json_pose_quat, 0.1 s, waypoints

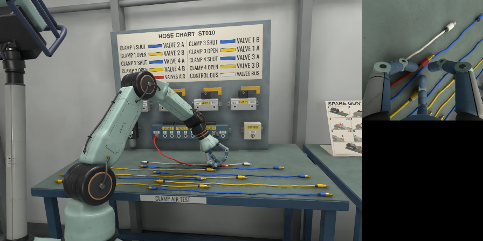R 443 -394 22, -1 -50 -87, -88 -41 24, 24, tips 0 -20 133, 17 10 133, -17 10 132. Base. Camera -706 -402 463, 97 16 -19, 15 -99 -4
{"arm": {"position": [0.443, -0.394, 0.022], "rotation": [0.224, 0.830, -0.495, 0.128], "gripper": 0.024, "thumb": [0.000, -0.020, 0.133], "index": [0.017, 0.010, 0.133], "middle": [-0.017, 0.010, 0.132]}, "base": [0.000, 0.000, 0.000]}

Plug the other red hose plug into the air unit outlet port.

{"arm": {"position": [0.443, -0.401, 0.011], "rotation": [0.225, 0.826, -0.501, 0.126], "middle": [-0.017, 0.009, 0.132]}, "base": [0.000, 0.000, 0.001]}
